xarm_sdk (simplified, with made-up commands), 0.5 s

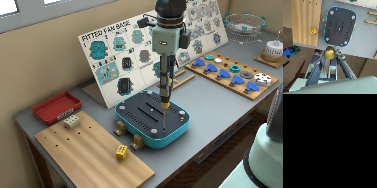R 375 -38 1032, 0 0 -100, 39 -92 0, 31. Base. Camera -25 461 1469, 57 -57 -59, -71 -70 -1
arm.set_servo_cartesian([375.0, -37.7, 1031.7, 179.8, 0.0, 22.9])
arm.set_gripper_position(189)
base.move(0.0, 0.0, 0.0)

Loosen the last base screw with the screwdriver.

arm.set_servo_cartesian([376.4, -38.9, 1029.7, 179.8, 0.3, 88.7])
arm.set_gripper_position(134)
base.move(-0.1, 0.1, 0.0)
